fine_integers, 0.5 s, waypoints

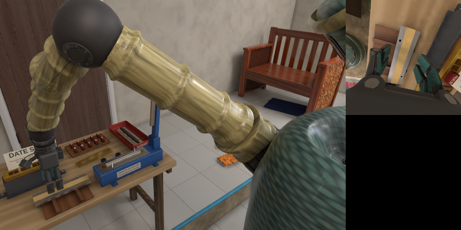R 731 -472 78, 8 -4 -100, 46 -89 8, 68. Base. Camera 415 259 695, -16 -87 -46, -98 18 0
73056,-47195,7837,29906,7288,1025,6846,0,0,0

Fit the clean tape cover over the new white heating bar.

73576,-47694,3437,30446,7371,-196,6899,3,1,5
